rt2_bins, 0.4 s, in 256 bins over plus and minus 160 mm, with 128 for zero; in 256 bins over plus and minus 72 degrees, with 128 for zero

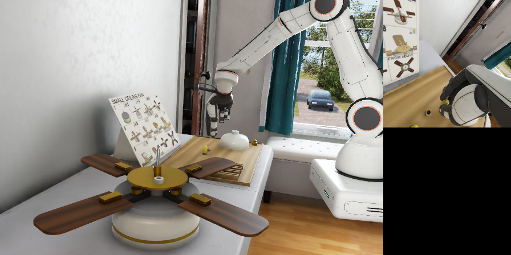R 538 -373 86, 0 1 -100, 18 -98 -1, 6, tips 22 53 176, 33 81 178, 8 79 178, -14 58 81, -31 59 73. Base. Camera 497 1046 432, 9 -97 -23, -99 -10 5

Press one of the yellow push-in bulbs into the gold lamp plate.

0 128 129 133 128 128 128 255 128 128 128 128 128 128 128 128 128 128 130 127 128 128 128 128 128 128
